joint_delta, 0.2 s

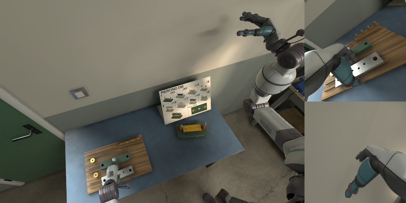R joints 65 39 16 128 23 -91 100, 622 -470 741, 93 36 0, 36 -93 6, 119, tips 21 -14 152, 30 130 154, 6 130 154. L joints 51 60 -44 95 65 -51 1, 717 392 40, 0 0 -100, -91 40 0, 64, tips 21 -16 153, 34 -100 155, 9 -100 155. Torso joints 529. Base. Camera 418 318 1156, 41 -37 -83, -71 -71 -3

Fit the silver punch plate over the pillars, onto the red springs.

Rt500500500i500500500m500500500 L496499499498498505499501t500500500i500500500m500500500 B500500500
